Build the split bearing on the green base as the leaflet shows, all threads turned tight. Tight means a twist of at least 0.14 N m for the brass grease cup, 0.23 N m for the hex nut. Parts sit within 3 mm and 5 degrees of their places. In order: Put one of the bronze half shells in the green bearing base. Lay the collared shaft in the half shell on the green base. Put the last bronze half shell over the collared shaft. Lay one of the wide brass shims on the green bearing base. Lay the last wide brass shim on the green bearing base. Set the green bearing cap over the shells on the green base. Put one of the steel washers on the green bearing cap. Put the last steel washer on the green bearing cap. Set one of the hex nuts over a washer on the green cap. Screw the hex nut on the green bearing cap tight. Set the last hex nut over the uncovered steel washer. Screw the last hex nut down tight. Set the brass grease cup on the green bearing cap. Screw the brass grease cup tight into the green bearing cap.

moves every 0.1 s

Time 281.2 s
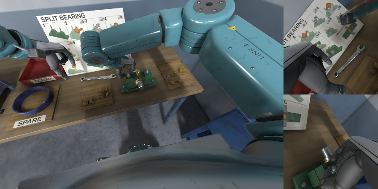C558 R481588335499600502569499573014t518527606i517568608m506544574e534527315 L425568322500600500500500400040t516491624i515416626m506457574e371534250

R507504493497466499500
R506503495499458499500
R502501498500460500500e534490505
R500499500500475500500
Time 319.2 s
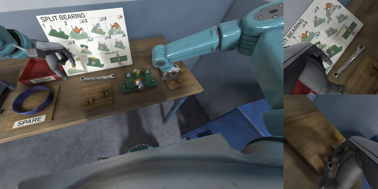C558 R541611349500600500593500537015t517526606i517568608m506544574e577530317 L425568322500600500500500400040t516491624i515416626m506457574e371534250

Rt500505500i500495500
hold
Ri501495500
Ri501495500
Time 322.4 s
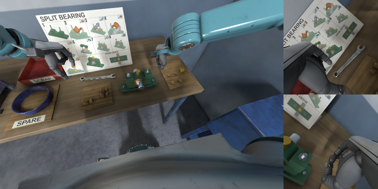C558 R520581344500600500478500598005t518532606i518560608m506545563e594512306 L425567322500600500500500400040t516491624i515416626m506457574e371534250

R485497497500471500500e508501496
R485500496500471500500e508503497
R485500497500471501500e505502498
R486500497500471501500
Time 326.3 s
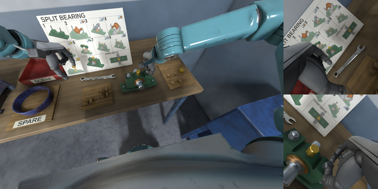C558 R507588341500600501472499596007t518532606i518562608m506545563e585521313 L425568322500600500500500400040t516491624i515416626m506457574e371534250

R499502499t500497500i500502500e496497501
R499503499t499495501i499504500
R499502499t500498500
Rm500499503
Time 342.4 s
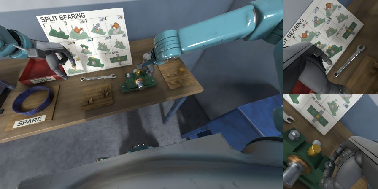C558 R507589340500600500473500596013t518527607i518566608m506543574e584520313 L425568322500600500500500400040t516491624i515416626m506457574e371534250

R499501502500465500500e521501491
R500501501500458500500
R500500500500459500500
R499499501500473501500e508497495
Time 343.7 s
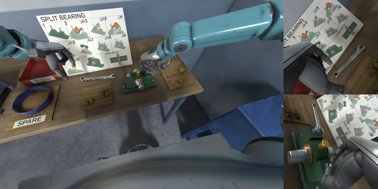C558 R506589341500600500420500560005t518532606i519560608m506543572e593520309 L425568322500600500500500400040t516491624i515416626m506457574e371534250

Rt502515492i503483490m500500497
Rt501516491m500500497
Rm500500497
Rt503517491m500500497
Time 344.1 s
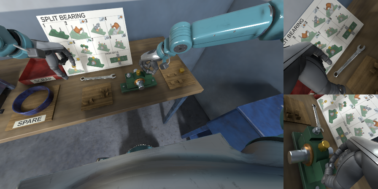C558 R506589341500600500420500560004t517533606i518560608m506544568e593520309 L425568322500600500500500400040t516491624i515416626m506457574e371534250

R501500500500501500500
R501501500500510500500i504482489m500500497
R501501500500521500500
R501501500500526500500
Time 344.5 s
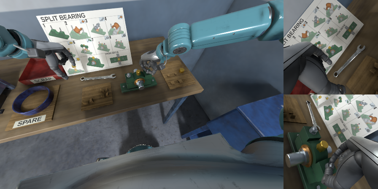C558 R506589341500600500429500571004t517533606i518560608m506544565e592520309 L425568322500600500500500400040t516491624i515416626m506457574e371534250

R501500500500527500500m500501498
R501500500500527500500e484499507
R502500500500528500500
R502500500500528500500
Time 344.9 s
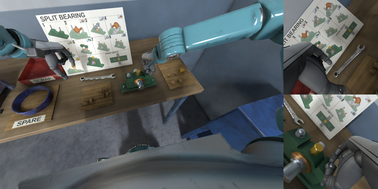C558 R506588341500600500462500592005t516533606i518560608m506545563e587519312 L425567322500600500500500400040t516491624i515416626m506457574e371534250

R502501500500527500500
R502501500500527500500e476498507
R502501500500527500500
R502501500500522499500
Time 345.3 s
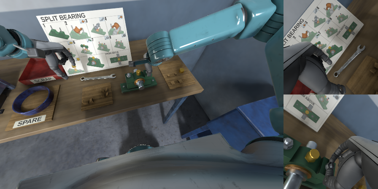C558 R506589341500600501499499600005t514533607i518561609m506545563e577519315 L425568322500600500500500400040t516491624i515416626m506457574e371534250

R501500500500500500500 L501500500
R501500500
hold
hold
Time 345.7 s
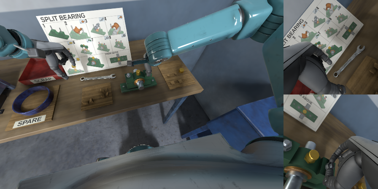C558 R506589341499600501499499600005t514532607i518560609m506545563e577520315 L425568322500600500500500400040t516491624i515416626m506457574e371534250

hold
Rt507517491i503483489
Rt503508496i501491496
Rt499500500i499500500
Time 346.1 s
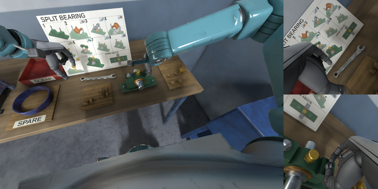C558 R506589341499600501499499600005t514532607i519560609m506545563e577520315 L425568322500600500500500400040t516491624i515416626m506457574e371534250

Rt499499500i499501500
Rt500498500i500502500
Rt500497501i500503500
Rt500496500i500504500
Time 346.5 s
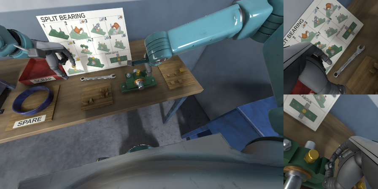C558 R506589341500600501499499600009t514530607i518563609m506545563e577520315 L425568322500600500500500400040t516491624i515416626m506457574e371534250

Ri499504500m500500501
Rt502499499i500502499m500499505
Rt503500499i500501499m500498507
Ri500500499m500499507
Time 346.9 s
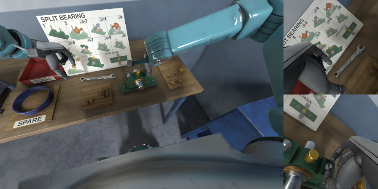C558 R506589341500600501499499600012t516528606i518566608m506543569e577520315 L425568322500600500500500400040t516491624i515416626m506457574e371534250

R501493500t501498500i499502500m500500506
R504483501t501500500i500501500
R516480507500499500500t500494501i499506500e520487491
R532485513500496500500t500491502i499509500
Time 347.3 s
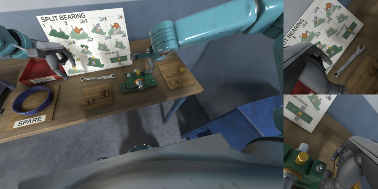C558 R511583343500600501498499600018t517524607i517570608m506543573e581517313 L425568322500600500500500400040t516491624i515416626m506457574e371534250

R543495518500495500500t500492501m500500501
R548505519500495500500t499496499
R549512519500494500500
R548516519500494500500t500500499e539513476
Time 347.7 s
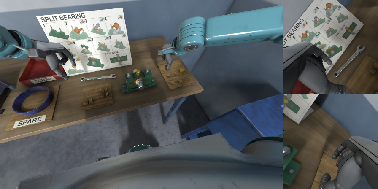C558 R531585351499600500489500599027t516518607i516576608m506543574e601521305 L425568322500600500500500400040t516491624i515416626m506457574e371534250

R548518519500494500500
R547519519500495499500
R547520518500495499500
R546519518500495500500
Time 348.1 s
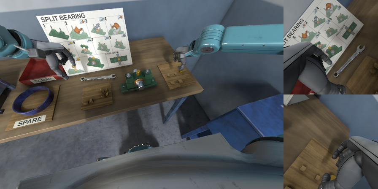C558 R551594359500600500481500598027t516518606i516576608m506543574e613527295 L425568322500600500500500400040t516491624i515416626m506457574e371534250

R540520516500495500500
R531520513500496500500e507505492
R519521508
R510519504
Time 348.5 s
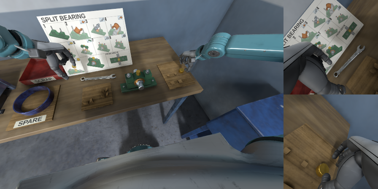C558 R563603364500600500477500597027t516518606i516576608m506543574e617531291 L425568323500600500500500400040t516491624i515416626m506457574e371534250

R504515501
hold
hold
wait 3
R499500500
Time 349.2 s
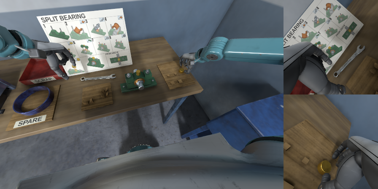C558 R563605364500600500477500597027t516518606i516576608m506543574e617532291 L425568323500600500500500400040t516491624i515416626m506457574e371534250

hold
R499500500
hold
hold
R500505501
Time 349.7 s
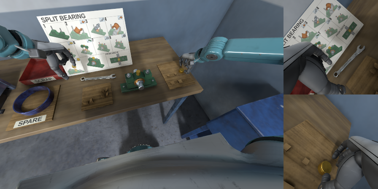C558 R563605364500600500477500597027t516518606i516576608m506543574e617532291 L425568323500600500500500400040t516491624i515416626m506457574e371534250

R500510502
R500511501
R499509500
R500506500
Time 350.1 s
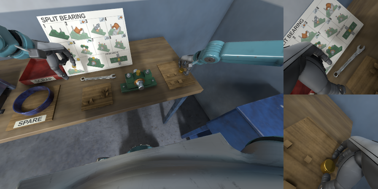C558 R563609364500600500477500597027t516518606i516576608m506543574e616533292 L425568323500600500500500400040t516491624i515416626m506457574e371534250

R500502500
hold
Rt500503500i500497500
Rt500505500i500495500
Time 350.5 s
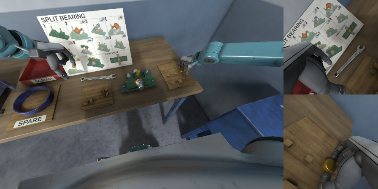C558 R563610364500600500477500597024t516519606i516574608m506543574e616534293 L425568323500600500500500400040t516491624i515416626m506457574e371534250

Ri500495500
Ri501495500
Ri501495500
Ri501495500
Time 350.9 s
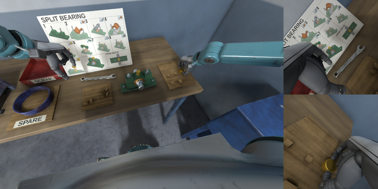C558 R563610364500600500477500597018t516523607i517568608m506543574e616534292 L425568323500600500500500400040t516491624i515416626m506457574e371534250

Rt501503500i501495500
Rt501501500i500499500
Rt500502499i500498498m500500499
Rt500504498i500495497m500500497
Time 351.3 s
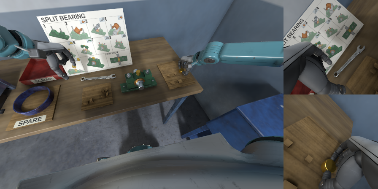C558 R563610364500600500477500597016t517524606i517566608m506543574e616533292 L425568323500600500500500400040t516491624i515416626m506457574e371534250

Rt500505498i501494497
Rm500500497
Rt500505499i501492498m500500497
Rm500500497
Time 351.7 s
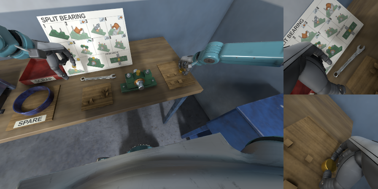C558 R563610364500600500477500597014t517525607i517566608m506543569e616534292 L425568323500600500500500400040t516491624i515416626m506457574e371534250

Rt500505498m500500497
R500498500
R498490499m500500497
R493480498500499500500
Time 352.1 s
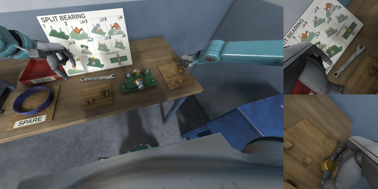C558 R562607364500600500477500597014t517526607i517566608m506543566e616533292 L425568323500600500500500400040t516491624i515416626m506457574e371534250

R481474493500493500500m500500497
R470472489500488500500
R461473486500485500500e494486506
R457474484500484500500m500501499e488484511
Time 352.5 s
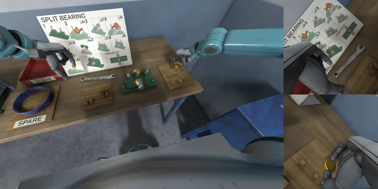C558 R549595359500600500460500592014t517526607i517566608m507543564e615528293 L425568322500600500500500400040t516491624i515416626m506457574e371534250

R456474483500484500500
R456474483500484500500
R456476483499483500500
R455478483499483500500
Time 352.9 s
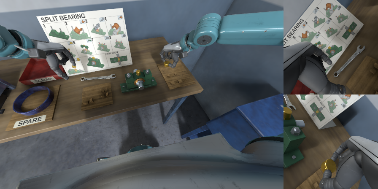C558 R530585352500600500439500579015t517526607i517566608m506544563e609523298 L425568323500600500500500400040t516491624i515416626m506457574e371534250

R453482483500483500500e476486515
R452486482500483500500e474487517
R451490482500483500500e471491518
R451494482500483501500e470493517
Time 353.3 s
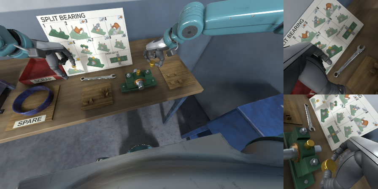C558 R509579344501600500421500561015t517526607i517566608m506544563e598517305 L425568322500600500500500400040t516491624i515416626m506457574e371534250

R456498483500482501500e470497516
R462501485500483501500e473499513
R473505490499490501500
R484508494
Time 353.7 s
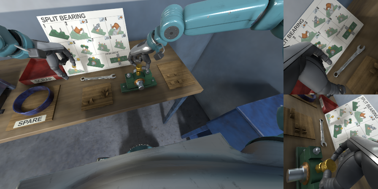C558 R495580339500600500411500545015t517526607i517566608m506544563e586517311 L425568323500600500500500400040t516491624i515416626m506457574e371534250

R493506497500499500500
R498503499
hold
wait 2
R501500500
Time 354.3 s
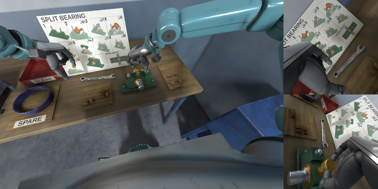C558 R494582338500600500410500544015t517526607i517566608m506544563e585517312 L425568323500600500500500400040t516491624i515416626m506457574e371534250

R502501500
R501502500500501500500
R500503500
R500503500
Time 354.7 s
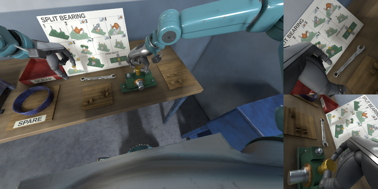C558 R494582338500600500411500545015t517526607i517566608m506544563e585518312 L425568322500600500500500400040t516491624i515416626m506457574e371534250

R500503500
R501504500
R500505500t499505498i502492496m500501499
R500506500
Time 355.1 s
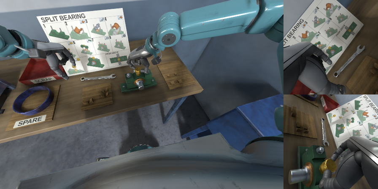C558 R494584338500600500411500545015t517526607i517566608m506545563e585519312 L425568323500600500500500400040t516491624i515416626m506457574e371534250

R500504500
R500503500
hold
R500500500
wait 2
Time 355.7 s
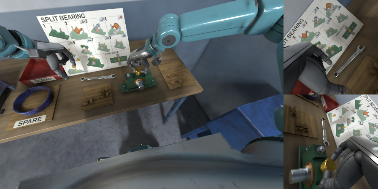C558 R494585338500600500411500545015t517526607i518566608m506545562e585519312 L425568323500600500500500400040t516491624i515416626m506457574e371534250

hold
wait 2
R500501500500515500500
R500501499500530500500
R500501499500537500500
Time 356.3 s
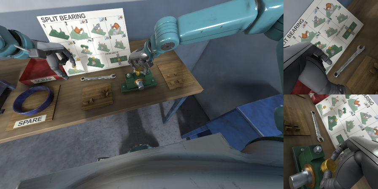C558 R494585338500600500427500568015t516526607i518566608m506545562e583518313 L425568323500600500500500400040t516491624i515416626m506457574e371534250

R500501500500538500500t500504499i500494498
R500501500500538500500t500501499i500498499
R500501499500535500500t500499500i500501500e474496506
R500501499500522500500t500498500
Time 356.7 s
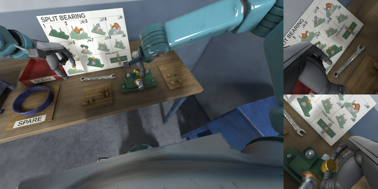C558 R494585337499600500470500595016t515525607i518568608m506545562e574516315 L425568322500600500500500400040t516491624i515416626m506457574e371534250

R500501500500509500500t500498500i500502500
R500502500t500497500i500502500
R499503500t500494501i499506500m500499502
Rt501496500m500499506
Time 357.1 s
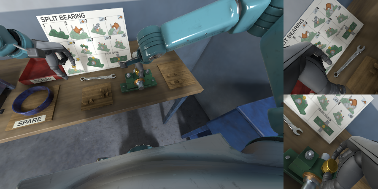C558 R494585338499600500474500596023t515520607i517572608m506545564e572516315 L425567322500600500500500400040t516491624i515416626m506457574e371534250

Rt501499500i499503500
Rt501501499m500500506
Rm500500506
R499500499
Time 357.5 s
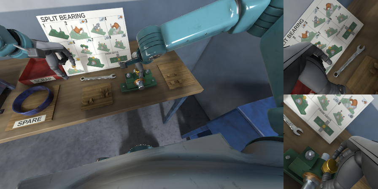C558 R494585337499600500473500596024t516520606i517574608m506544572e572516315 L425567322500600500500500400040t516491624i515416626m506457574e371534250

R494500498m500500503
R489500495
R490500490
R496500487
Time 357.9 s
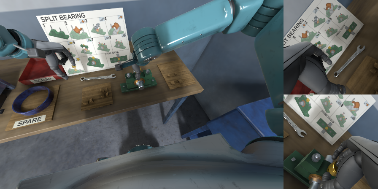C558 R491585334500600500473500596024t516520606i517574608m506544574e569517316 L425568322500600500500500400040t516491624i515416626m506457574e371534250

R504500493
R511500502
R515500505m500500501e515498497
R518501504e516498496
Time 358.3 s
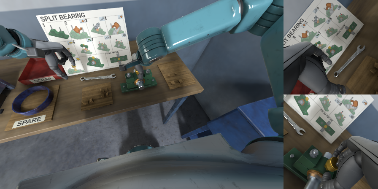C558 R495585334499600500473500596025t516520606i517577609m506544574e572516315 L425567322500600500500500400040t516491624i515416626m506457574e372534250

R519501500i499497499e518499496
R517500498i500495498e516500496
R506500511e506502499
R494499525i500495498e495501501 Le500497499
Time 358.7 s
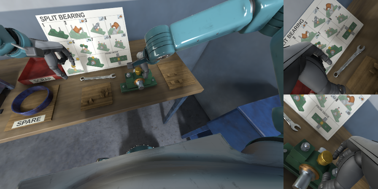C558 R499584338499600500473500596023t516520606i517572607m506544574e577515314 L425567322500600500500500400040t516491624i515416626m506457574e371534250

R488500518i500499500
R487500503i500501501
R485501496
R480501497t504501500
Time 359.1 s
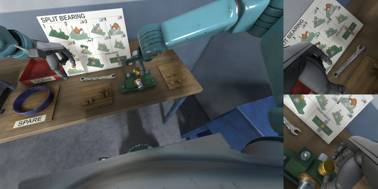C558 R495585340500600500473500596024t513519606i517573607m506544575e572517316 L425568323500600500500500400040t516491624i515416626m506457574e371534250

R479501501i500501500
R483500503t504503499
R495500490
R506500475e502494498
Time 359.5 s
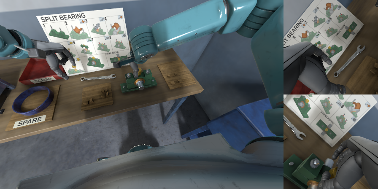C558 R489586336500600500473500596023t518521606i517573607m506544575e567517316 L425568322500600500500500400040t516491624i515416626m506457574e371534250

R512499481t499500500
R513500496
R515501505
R519502505t499499500
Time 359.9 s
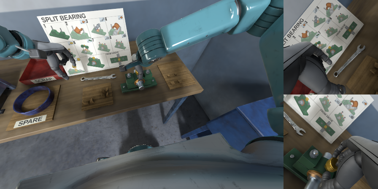C558 R494586335499600500473500596024t517521606i517576608m506544575e572516315 L425568323500600500500500400040t516491624i515416626m506457574e372534250

R520501500i499497500
R517501498
R505500511i500495499
R494500524i500496499
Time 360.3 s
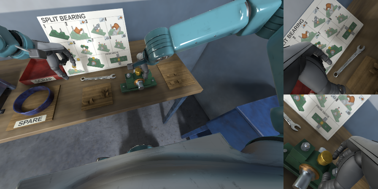C558 R499586339499600500473500596023t516520606i517573608m506544575e577517315 L425568323500600500500500400040t516491624i515416626m506457574e371534250

R488500518i500499500e489500503
R486500503i500501500e486498503
R485499496e484496502
R481500497t503501500e482499503 Le500500500
